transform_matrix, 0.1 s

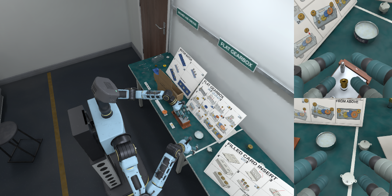R 498 -290 154, 79 14 -60, 17 -98 0, 39, tips 19 -28 131, 19 28 131, -19 28 131, -19 -28 131. L 612 -46 108, 43 -62 -66, -82 -57 0, 18, tips 19 17 131, 19 -17 131, -19 -18 131, -19 18 131. Base. Camera 52 -655 1259, 24 60 -76, 91 -42 -4
right matrix: 0.593 0.174 0.786 0.498 0.103 -0.985 0.141 -0.290 0.799 -0.003 -0.602 0.154; gripper: 0.039; thumb: 0.019 -0.028 0.131; index: 0.019 0.028 0.131; middle: -0.019 0.028 0.131; ring: -0.019 -0.028 0.131
left matrix: 0.375 -0.819 0.435 0.612 -0.539 -0.574 -0.616 -0.046 0.754 -0.003 -0.657 0.108; gripper: 0.018; thumb: 0.019 0.017 0.131; index: 0.019 -0.017 0.131; middle: -0.019 -0.018 0.131; ring: -0.019 0.018 0.131
base: 0.000 0.000 0.000

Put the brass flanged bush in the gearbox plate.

right matrix: 0.593 0.175 0.786 0.498 0.103 -0.985 0.141 -0.290 0.799 -0.002 -0.602 0.154; gripper: 0.040
left matrix: 0.458 -0.814 0.356 0.614 -0.647 -0.581 -0.495 -0.050 0.610 -0.004 -0.793 0.109; gripper: 0.019; thumb: 0.019 0.018 0.131
